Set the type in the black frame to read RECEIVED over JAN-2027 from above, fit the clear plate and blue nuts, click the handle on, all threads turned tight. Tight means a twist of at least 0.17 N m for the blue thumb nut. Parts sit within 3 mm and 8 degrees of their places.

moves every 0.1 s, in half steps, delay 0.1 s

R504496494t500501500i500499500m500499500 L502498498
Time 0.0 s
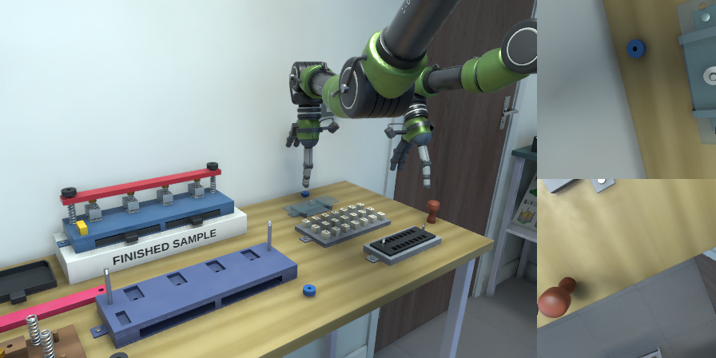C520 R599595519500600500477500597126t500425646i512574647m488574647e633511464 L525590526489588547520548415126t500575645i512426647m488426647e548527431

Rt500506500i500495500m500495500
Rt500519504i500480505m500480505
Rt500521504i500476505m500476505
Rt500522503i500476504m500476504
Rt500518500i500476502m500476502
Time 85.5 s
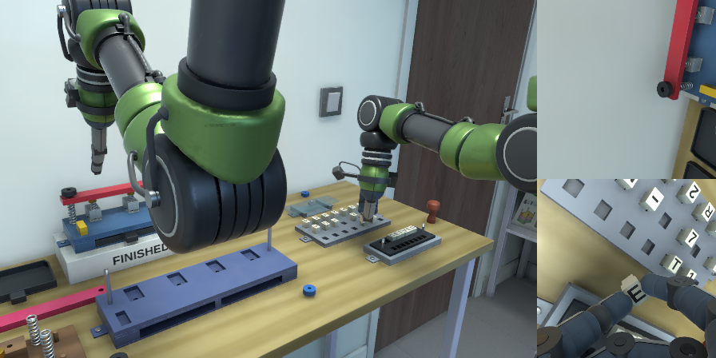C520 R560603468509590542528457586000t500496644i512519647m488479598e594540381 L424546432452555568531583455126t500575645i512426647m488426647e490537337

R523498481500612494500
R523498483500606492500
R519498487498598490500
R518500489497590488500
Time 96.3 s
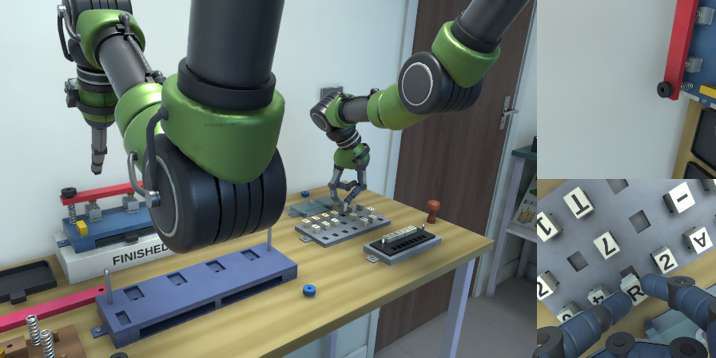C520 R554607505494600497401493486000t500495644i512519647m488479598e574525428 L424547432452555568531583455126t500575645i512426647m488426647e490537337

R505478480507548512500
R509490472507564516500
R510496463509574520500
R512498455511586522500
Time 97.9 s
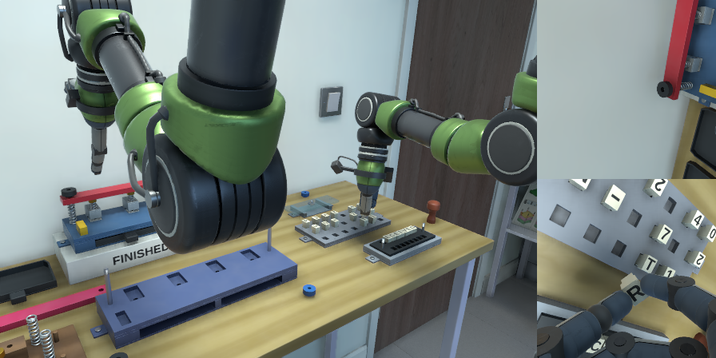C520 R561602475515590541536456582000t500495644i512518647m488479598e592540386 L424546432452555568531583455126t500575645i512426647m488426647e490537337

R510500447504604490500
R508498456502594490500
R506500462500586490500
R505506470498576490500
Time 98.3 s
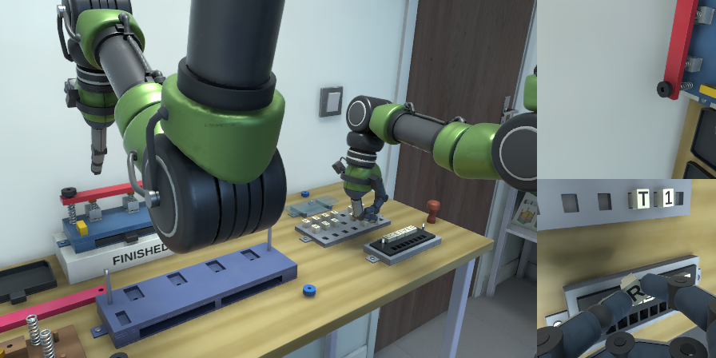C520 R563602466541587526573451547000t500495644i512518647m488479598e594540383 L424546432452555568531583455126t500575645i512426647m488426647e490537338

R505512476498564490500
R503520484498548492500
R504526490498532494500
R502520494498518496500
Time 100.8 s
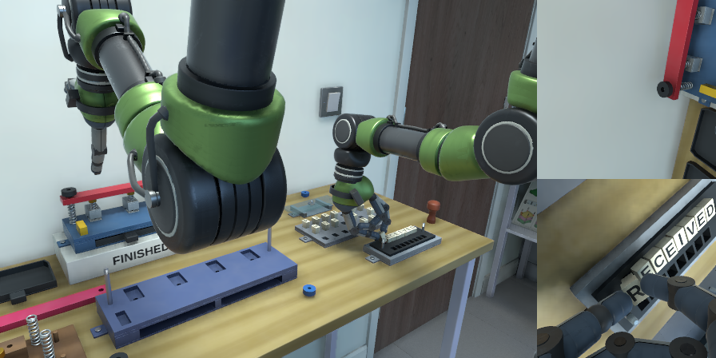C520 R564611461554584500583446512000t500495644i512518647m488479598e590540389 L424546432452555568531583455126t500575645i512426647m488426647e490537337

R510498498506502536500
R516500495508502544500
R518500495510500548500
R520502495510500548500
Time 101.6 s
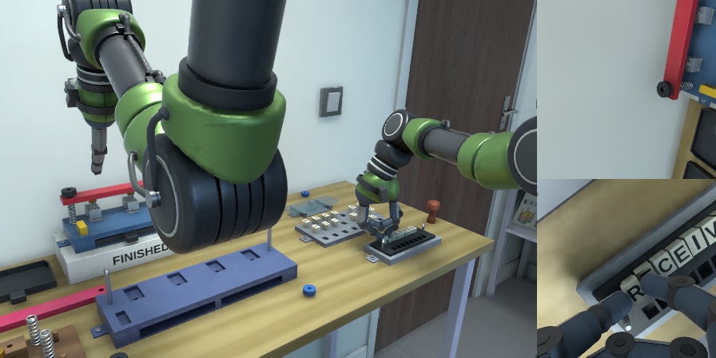C520 R566611461519598506598480509000t500495644i512519647m488479598e596540377 L424546432452555568531583455126t500575645i512426647m488426647e490537338

hold
hold
Rt500494501i500503500
Rt500491502i500505500
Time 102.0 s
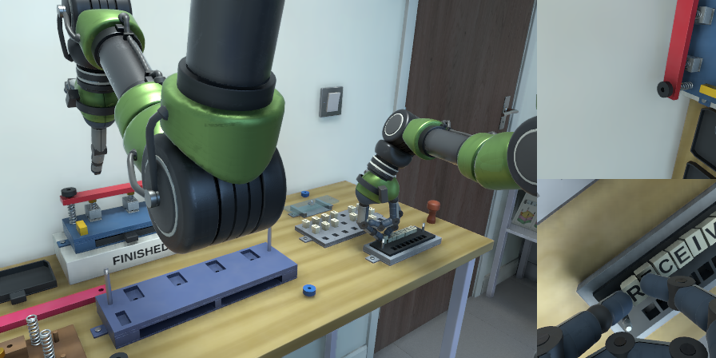C520 R566611461519598506598480509000t500495644i512519647m488479598e596540377 L424546432452555568531583455126t500575645i512426647m488426647e490537338

Rt500490503i500506500
R500500498t500495501i500503500
Rt500502500i500499500
Rt500505499
Rt500505499
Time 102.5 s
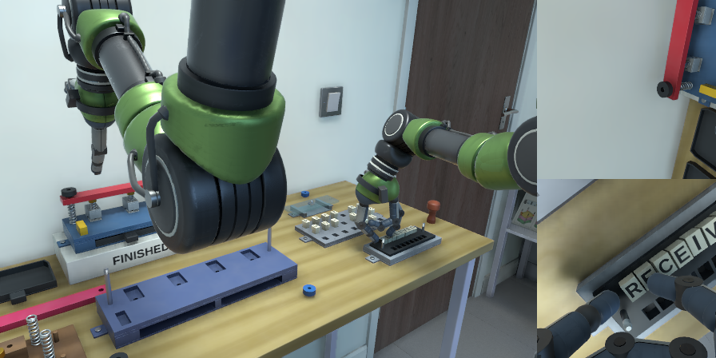C520 R566611461519598506598480509000t500487646i512523647m488478598e596540377 L424547432452555568531583455126t500575645i512426647m488426647e490537338

hold
hold
R502484498502494502500t500501500
R500472500504484504500
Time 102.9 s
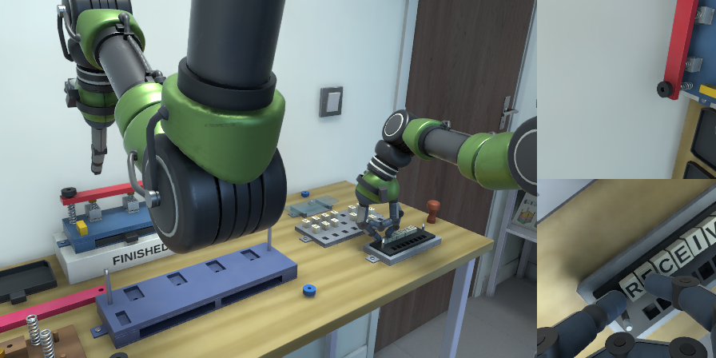C520 R566611461519598506598480509000t500491645i512521647m488478598e596540377 L424546432452555568531583455126t500575645i512426647m488426647e490537338

R496470504506468504500
R490480506506454504500
R485490513506440504500
R479496519508428504500
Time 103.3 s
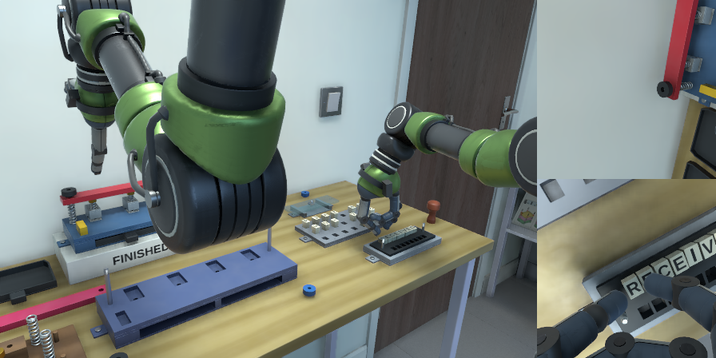C520 R565607462515598513595482526000t500492645i512521647m488478598e596540376 L424546432452555568531584455126t500575645i512426647m488426647e490537337

R475498525508416502500
R471498529510408502500
R467498532510400500500
R466498534512394497500
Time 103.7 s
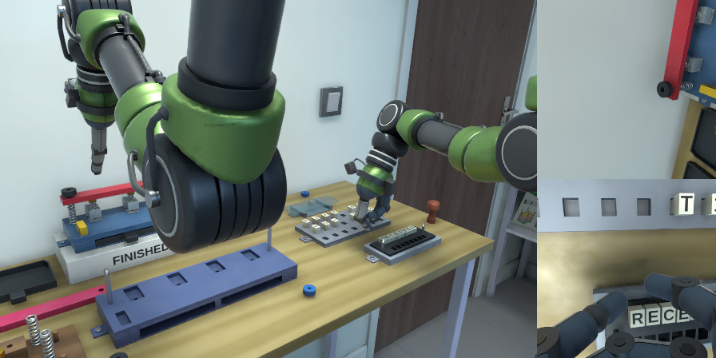C520 R561607466506597523572480566000t500492645i512521647m488478598e594540382 L424547432452555568531583455126t500575645i512426647m488426647e490537338

R462498538512388495500
R460498540514384493500
R458498542512382489500
R456498542509382486500
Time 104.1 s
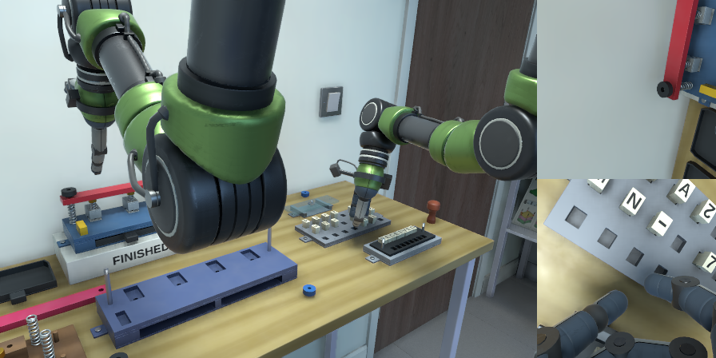C520 R554607473491595529518473594000t500492645i512521647m488478598e591540391 L424546432452555568531583455126t500575645i512426647m488426647e490537337

R456498542507382482500
R456498542505382480500
R456498542503384478500
R458498540501386478500
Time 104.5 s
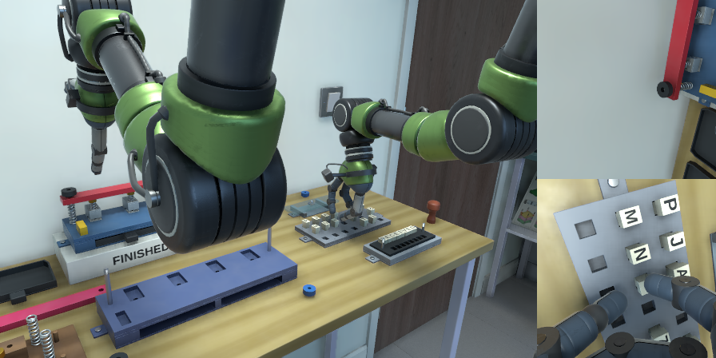C520 R547607481483595524453470583000t500492645i512521647m488478598e585537402 L424546432452555568531583455126t500575645i512426647m488426647e490537337

R460496538499390476500
R464496536495396476500
R465496532491404476500
R469498529489412478500
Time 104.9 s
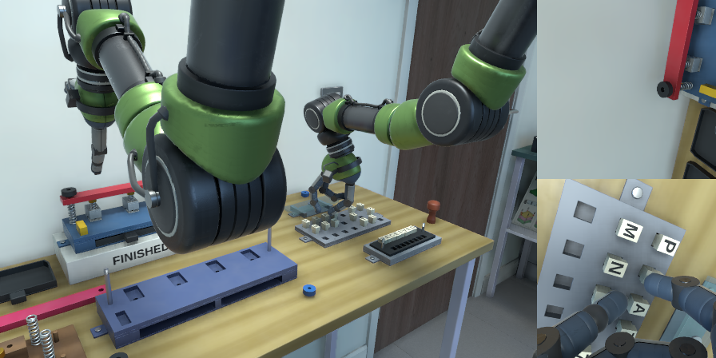C520 R540607487484598512410480539000t500492645i512521647m488478598e577533412 L424546432452555568531583455126t500575645i512426647m488426647e490537337

R475502523489422482500
R481506519489432486500
R489514513492448490500
R492518506492462492500
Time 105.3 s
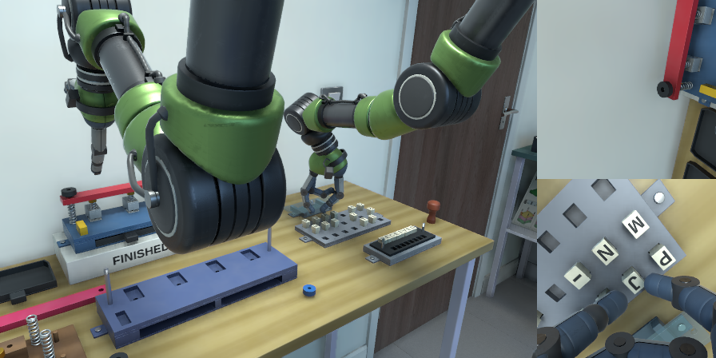C520 R536608491491600500400491497000t500492645i512521647m488478598e570529420 L424547432452555568531583455126t500575645i512426647m488426647e490537337

R496516502496478494500
hold
hold
hold
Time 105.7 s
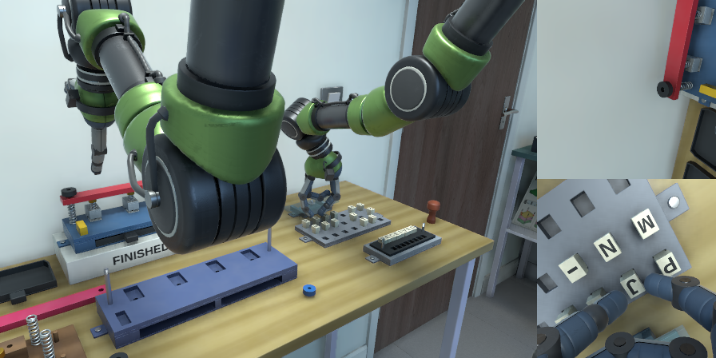C520 R535611492495600496401494485000t500492645i512521647m488478598e567526423 L424546432452555568531583455126t500575645i512426647m488426647e490537337

hold
R502504498
R502508498
R502510498
R500510498
R500510498
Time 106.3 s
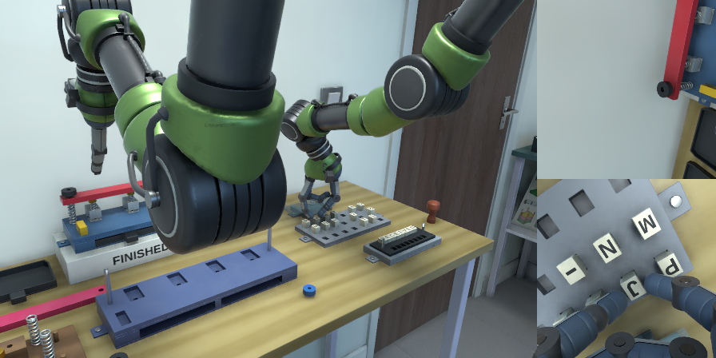C520 R535612492495600496401494485000t500492645i512521647m488478598e566526423 L424546432452555568531583455126t500575645i512426647m488426647e490537337

R502508498
R502504498
hold
Rt500500499
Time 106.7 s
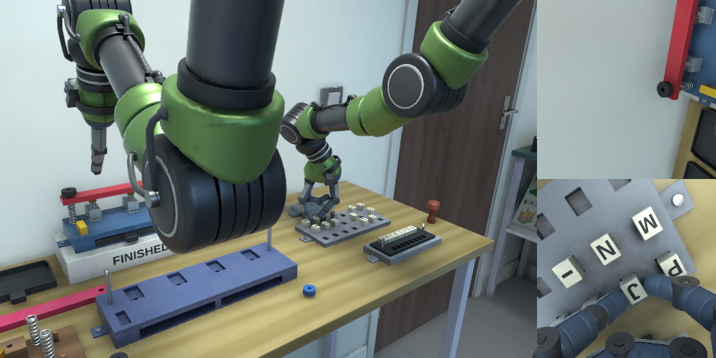C520 R535613492494600496401494485000t500492645i512521647m488478598e566525424 L424546432452555568531583455126t500575645i512426647m488426647e490537337

hold
hold
hold
Rt500503499i500497500
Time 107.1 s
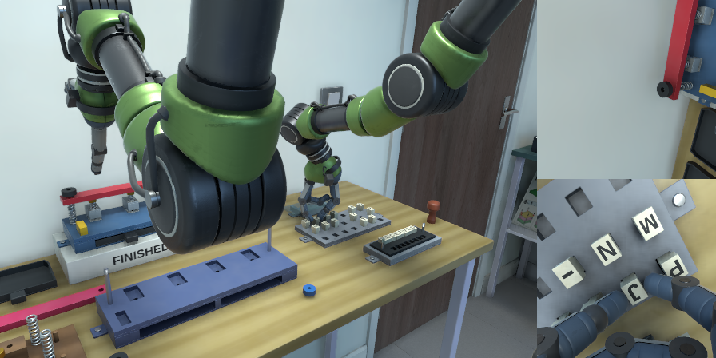C520 R535613492494600496401494485000t500492644i512521647m488478598e566525424 L424546432452555568531583455126t500575645i512426647m488426647e490537337

hold
hold
Rt500503499i500497499
Rt500503499i500495499
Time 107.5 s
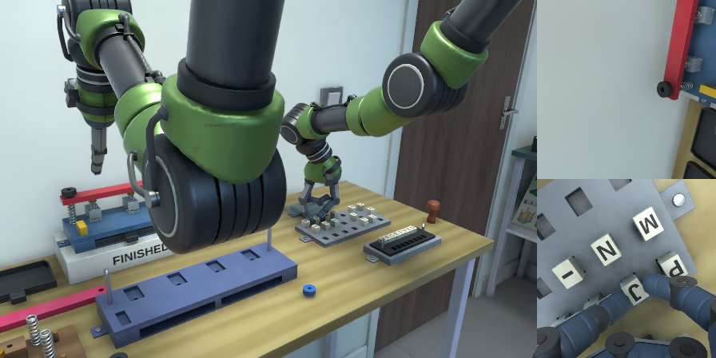C520 R535613492495600496401494485000t500494644i512520647m488478598e566525424 L424546432452555568531583455126t500575645i512426647m488426647e490537337

Rt500504499i500493499
Rt500505499i500491499
Ri500490498
Rt500505498i500490497
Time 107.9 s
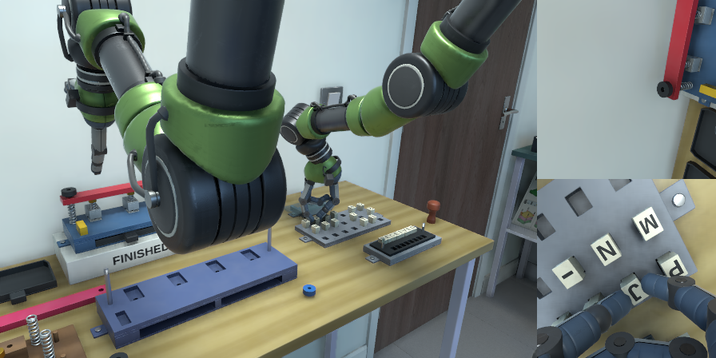C520 R535613492494600496401494485000t500495644i512519648m488478598e566525424 L424546432452555568531583455126t500575645i512426647m488426647e490537337

hold
hold
R502474498
R502450496
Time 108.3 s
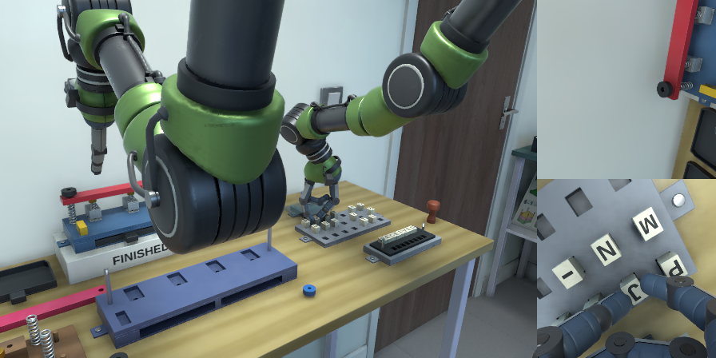C520 R535613492494600496401494485000t500495644i512518647m488478598e566525424 L424547432452555568531583455126t500575645i512426647m488426647e490537337

R508436494500500504500
R515442485498500508500
R539462470499502516500
R560480453499502522500
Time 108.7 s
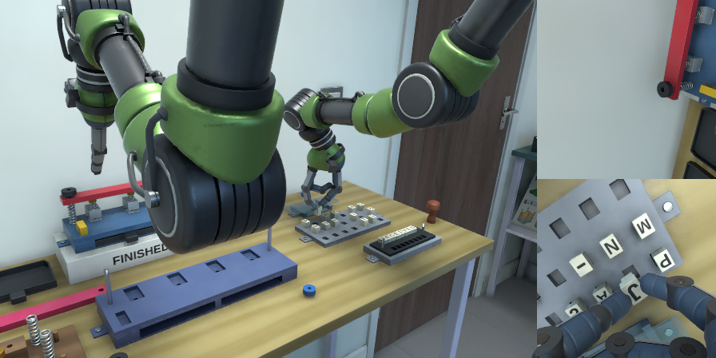C520 R536604491492600496402491485000t500495644i512518647m488478598e569528420 L424546432452555568531583455126t500575645i512426647m488426647e490537337

R585492434499504528500
R602496419502504532500
R614498409502504536500
R620498402502504538500
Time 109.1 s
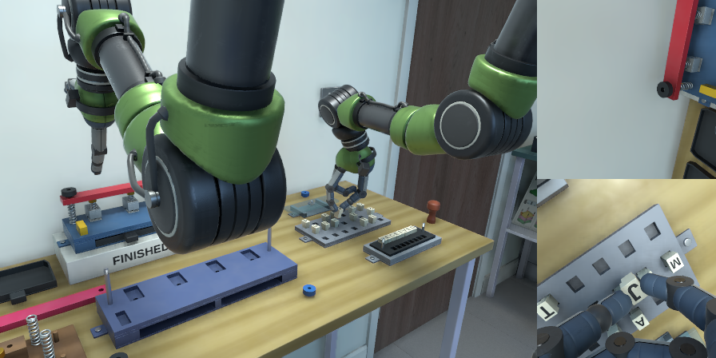C520 R550603480476597496404476487000t500495644i512518647m488478598e582536405 L424546432452555568531583455126t500575645i512426647m488426647e490537337

R618498404502504538500
R612500409502504536500
R596506421502502532500
R579514434501502526500
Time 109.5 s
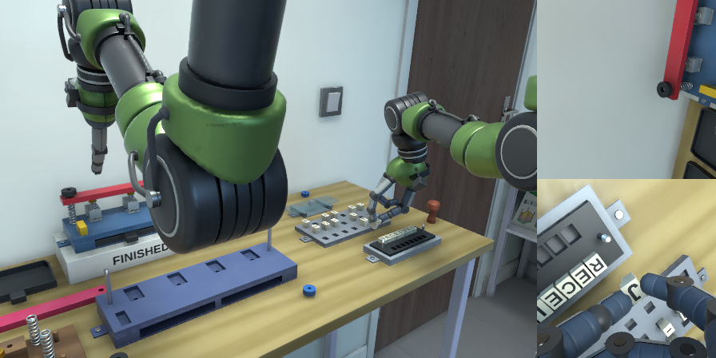C520 R569603465455590498411456489000t500495644i512518647m488478598e594540382 L424546432452555568531584455126t500575645i512426647m488426647e490537337

R552522455501502518500
R531528473501502512500
hold
R506512494
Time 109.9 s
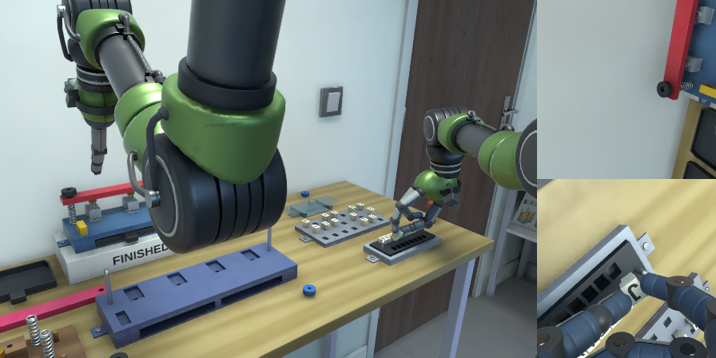C520 R577606458446584499416446489000t500495644i512518647m488478598e595540371 L424546432452555568531583455126t500575645i512426647m488426647e490537338

hold
hold
hold
R500504498502500498500
R498510498504502496500
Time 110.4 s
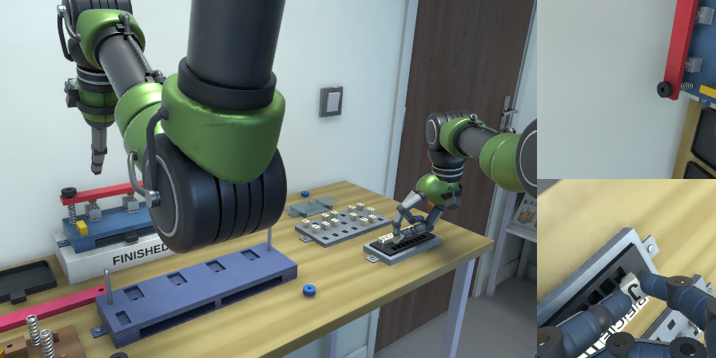C520 R577607458446584499417446490000t500495644i512518647m488478598e595540371 L424546432452555568531583455126t500575645i512426647m488426647e490537338

R498516498
R500514498
R502512498
hold
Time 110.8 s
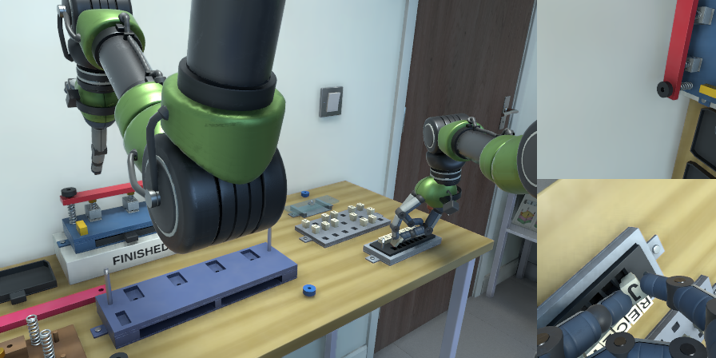C520 R577609458447585500416447489000t500495644i512518647m488479598e595540370 L424546432452555568531583455126t500575645i512426647m488426647e490537338

R504504498
R506502498500500498500
R504500498500500490500
R498498498497500478500
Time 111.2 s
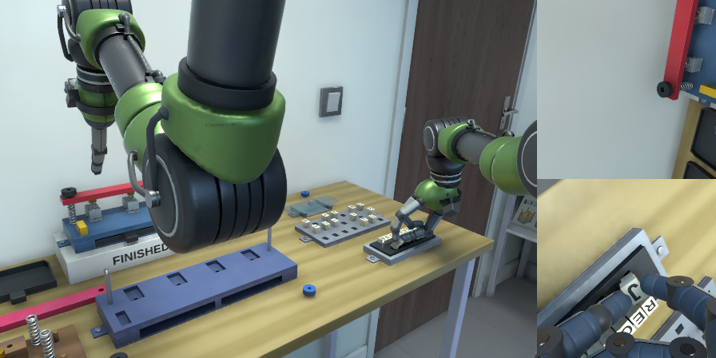C520 R577610458447585500416448489000t500495644i512518647m488478598e595540370 L424546432452555568531583455126t500575645i512426647m488426647e490537338

R492498500494500466500
R486500501492500456500
R484502503492500452500
R482504503492500452500
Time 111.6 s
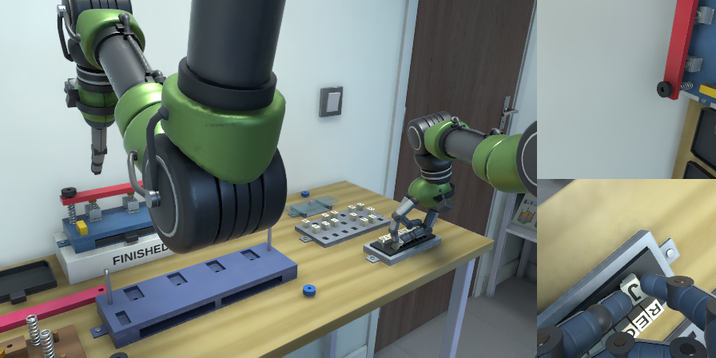C520 R577611457462592498408462491000t500495644i512518647m488478598e596540373 L424546432452555568531583455126t500575645i512426647m488426647e490537338

R488502503494500466500
R494500500
hold
hold
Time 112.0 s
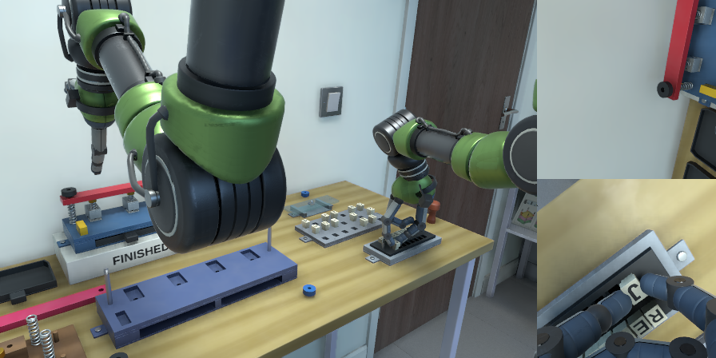C520 R575611458482598494402482492000t500495644i512518647m488479598e595540379 L424547432452555568531583455126t500575645i512426647m488426647e490537338

hold
hold
Rt500495501i500503500
Rt500492501i500505500
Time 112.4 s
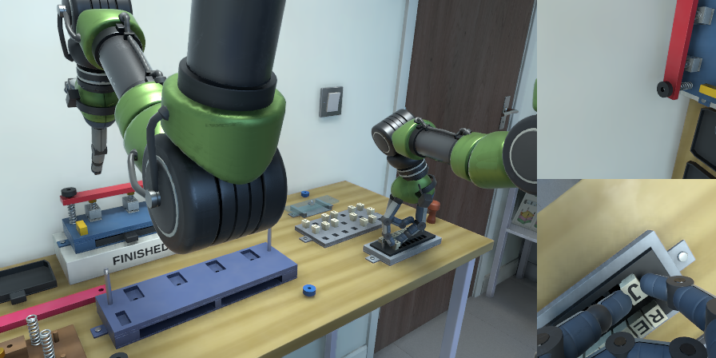C520 R575611458483598494402482492000t500495644i512518647m488479598e595540379 L424546432452555568531583455126t500575645i512426647m488426647e490537337

Rt500491502i500506500
Rt500496501i500504500
R500498498500500498500t500502500i500500499
Rt500505499i500497500
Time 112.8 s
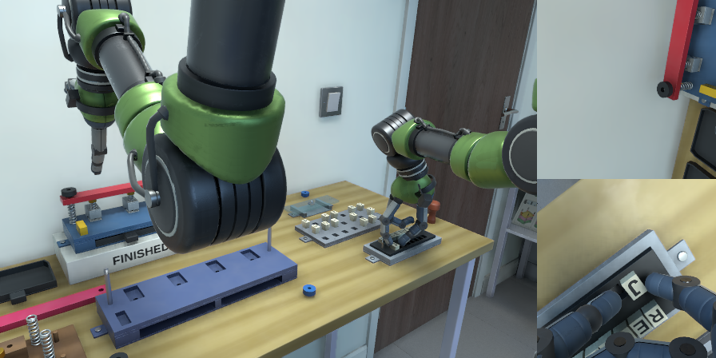C520 R575611458483598494402482492000t500487646i512523647m488478598e595540379 L424546432452555568531583455126t500575645i512426647m488426647e490537338

hold
Ri500498500
R502500498
Rt500501500i500501500
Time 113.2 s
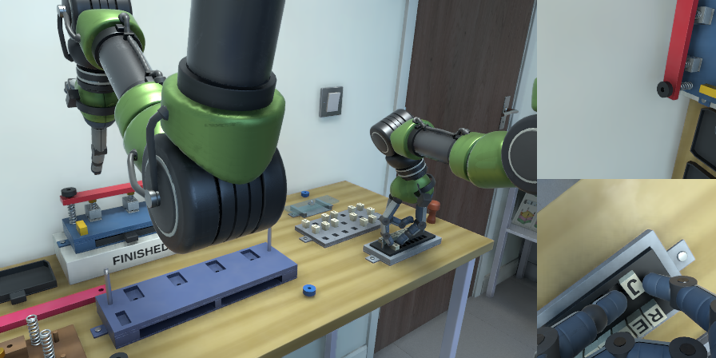C520 R575611458483598494402483492000t500492645i512520647m488478598e595540379 L424547432452555568531583455126t500575645i512426647m488426647e490537338

hold
Ri500501500
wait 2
R500484498
R500468498
R496462502
R490466510
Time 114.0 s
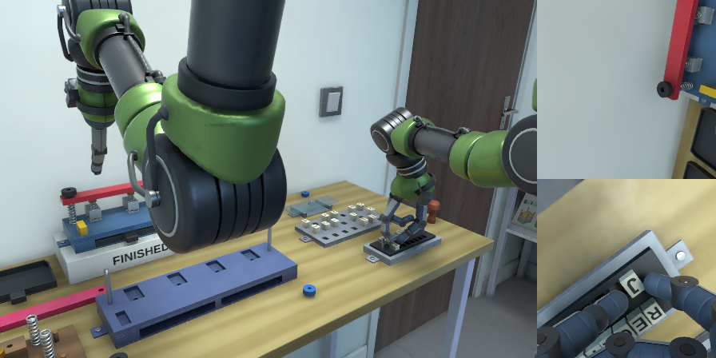C520 R575610458483598494402483492000t500492645i512521647m488478598e595540379 L424547432452555568531583455126t500575645i512426647m488426647e490537337

R475478529500498498500
R458488548500496496500
R439494569502496494500
R426496584502496494500
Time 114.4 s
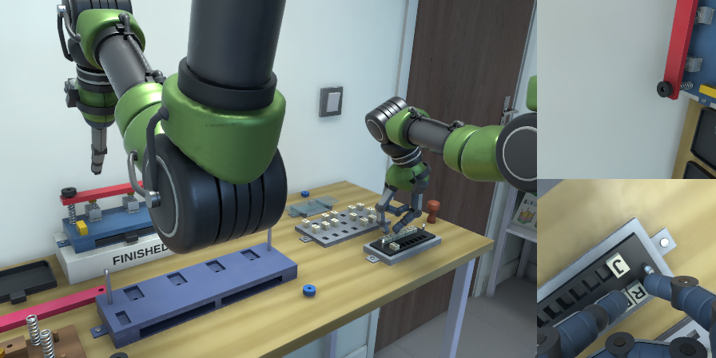C520 R572605462484599494402484491000t500492645i512521647m488478598e594540383 L424546432452555568531584455126t500575645i512426647m488426647e490537338

R416498594502496492500
R413498600502496492500
R411498600502494492500
R414498596504494494500
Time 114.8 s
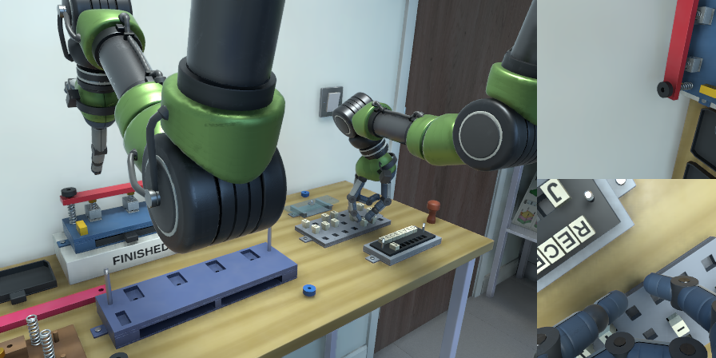C520 R559605477489599494401488489000t500492645i512521647m488478598e585538401 L424547432452555568531583455126t500575645i512426647m488426647e490537338

R424504586504496494500
R435512571504496496500
R454522550502498496500
R471528529
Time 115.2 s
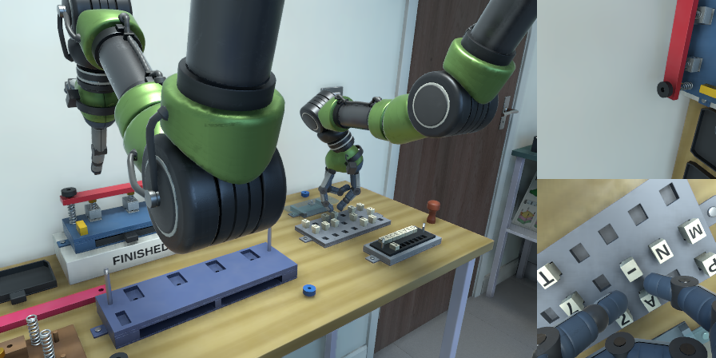C520 R545606492493600495401493486000t500492645i512521647m488478598e573530418 L424547432452555568531583455126t500575645i512426647m488426647e490537337

R487520515
R496510504
hold
hold
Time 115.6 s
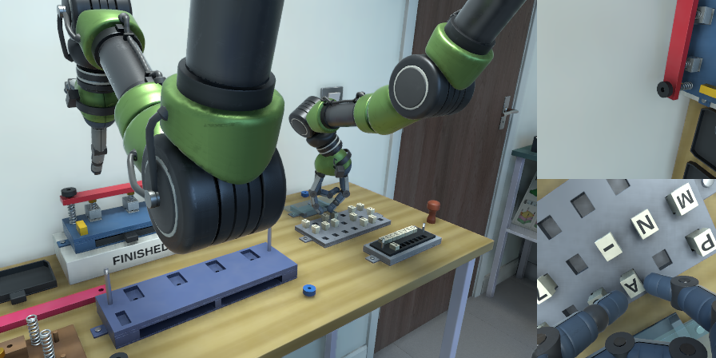C520 R541610496494600495401494485000t500492645i512521647m488478598e569526425 L424547432452555568531583455126t500575645i512426647m488426647e491537337

hold
hold
R500504498502498498500
R500508496504498496500
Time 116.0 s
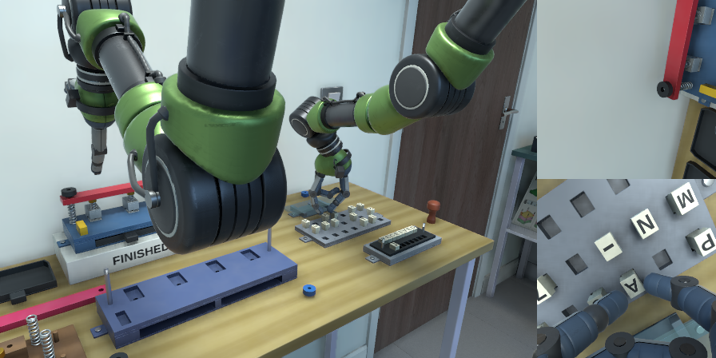C520 R541610496494600496401494485000t500492645i512521647m488478598e569526425 L424546432452555568531583455126t500575645i512426647m488426647e490537337

R500510496504498496500
R500510496
R500510498
R500508498
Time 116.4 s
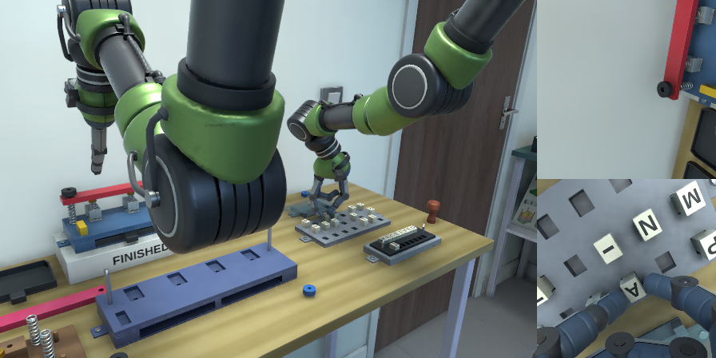C520 R541612496496600497401496484000t500492645i512521647m488478598e568525425 L424546432452555568531583455126t500575645i512426647m488426647e490537337

hold
hold
hold
R502498498
